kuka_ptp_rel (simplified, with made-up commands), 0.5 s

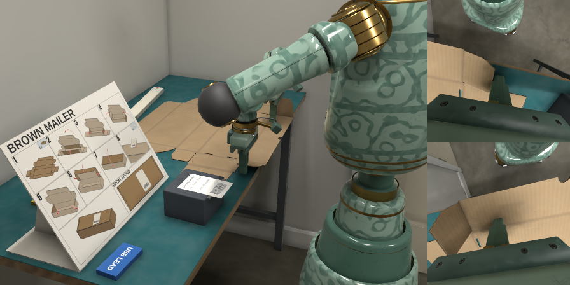R joints 45 48 -68 105 83 -97 76, 399 -244 15, 1 0 -100, -12 99 0, 0. L joints 65 38 -100 114 82 -90 116, 338 144 18, 0 1 -100, -12 99 1, 0. Torso joints 354. Base. Camera -146 1273 688, 41 -80 -43, -89 -46 1

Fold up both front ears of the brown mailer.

R: PTP_REL {A1 0.04, A2 0.02, A3 -0.01, A4 0.08, A5 0.07, A6 -0.09, A7 0.08}
R: GRIP(0.3)
L: PTP_REL {A1 3.36, A2 -2.51, A3 0.52, A4 1.91, A5 4.83, A6 -3.86, A7 4.42}
L: GRIP(0.3)
